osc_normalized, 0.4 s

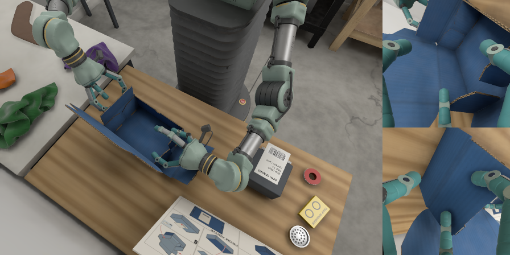R 566 -132 124, 5 44 -90, 9 89 45, 75, tips 0 -46 147, 40 23 147, -40 22 147. L 595 96 108, -4 -99 -15, -85 12 -51, 99, tips 0 57 147, 50 -29 147, -48 -32 147. Base. Camera 765 308 731, -36 -23 -90, -51 86 -1

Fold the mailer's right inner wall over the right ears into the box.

[0.015, 0.146, -0.122, -0.086, 0.008, -0.001, -0.07, 0.000, 0.000, 0.000, 0.000, 0.000, 0.000, -0.003, 0.008, -0.001, 0.000, 0.002, 0.000, 0.000, 0.000, 0.000, -0.67, 0.000, 0.000, 0.000, 0.000, 0.000, 0.000, 0.000, 0.000, 0.000, 0.000, 0.000, 0.000]
